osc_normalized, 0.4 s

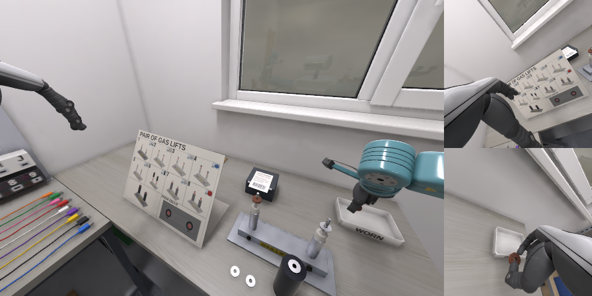R 578 -299 148, 0 1 -100, 63 -78 -1, 10, tips 18 28 107, 18 63 108, 6 44 63. L 379 364 398, 0 0 -100, -100 0 0, 96, tips 15 12 123, 21 -106 124, 4 -106 125. Base. Head 12 29. Camera 218 19 501, 86 18 -48, 21 -98 0

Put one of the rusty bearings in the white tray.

[0.237, -0.304, -0.213, -0.010, 0.007, -0.452, 1.00, 0.000, 0.000, 0.000, 0.000, 0.000, 0.000, 0.000, 0.000, 0.000, 0.000, 0.000, 0.000, 0.000, 0.000, 0.000, -1.00, 0.000, 0.000, 0.000, 0.000, 0.000, 0.000, 0.000, 0.000, 0.000, 0.000, 0.000, 0.000, 0.000, 0.000]
